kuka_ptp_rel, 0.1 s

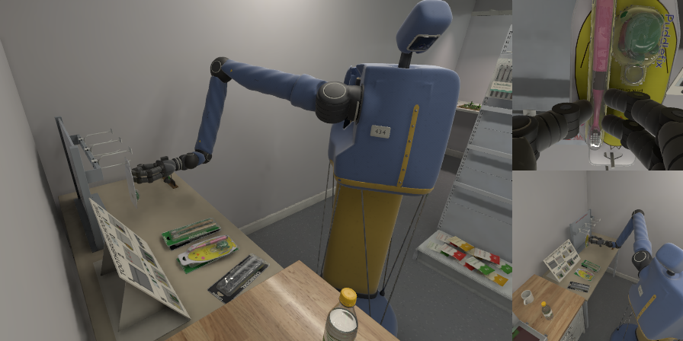R joints 55 112 -126 104 71 -21 -2, 347 -1013 1046, 82 -57 2, 57 82 -1, 9, tips 0 -16 176, 15 16 178, -15 15 178. Torso joints 749. Base. Camera 1246 -245 1582, -87 -23 -43, -26 96 2

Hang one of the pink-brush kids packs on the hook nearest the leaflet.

PTP_REL {A1 0.26, A2 -0.57, A3 0.37, A4 -0.89, A5 -0.48, A6 -0.16, A7 0.74}
GRIP(0.0)
